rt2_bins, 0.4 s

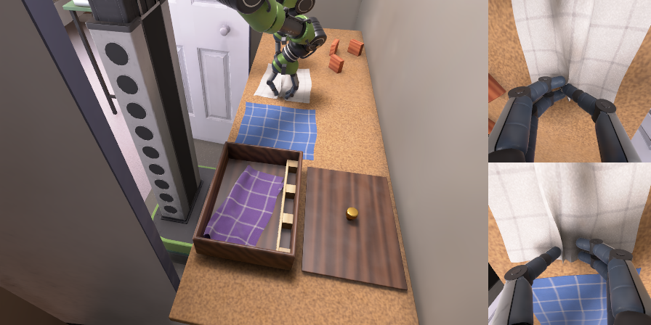R 309 159 836, 1 0 -100, 100 -3 1, 24, tips 0 -22 145, 12 18 146, -12 20 146. L 307 348 865, 20 -1 -98, -98 3 -20, 0, tips 0 -2 142, 12 -15 144, -12 -12 146. Base. Camera 354 -759 1451, -14 66 -74, 98 20 0

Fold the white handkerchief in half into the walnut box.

0 124 128 129 128 128 128 255 128 139 125 128 119 126 128 119 126 128 128 128 128 128 128 255 128 128 128 128 128 128 128 128 128 128 128 128
